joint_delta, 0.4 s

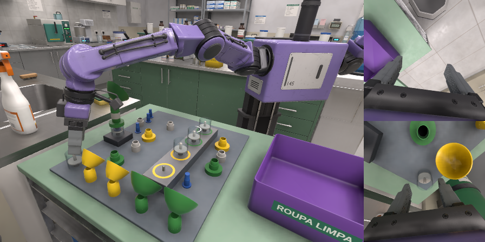R joints 121 47 -63 42 56 -75 28, 325 -844 82, 2 -23 -97, 99 12 0, 60. L joints 152 13 56 91 1 -100 86, 424 17 282, 0 0 -100, 0 100 0, 94. Torso joints 732. Base. Camera 810 -666 371, -88 19 -44, 20 98 4

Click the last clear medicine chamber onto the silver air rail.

R503495500515500516488500 L500499500499500499500500 B500500500
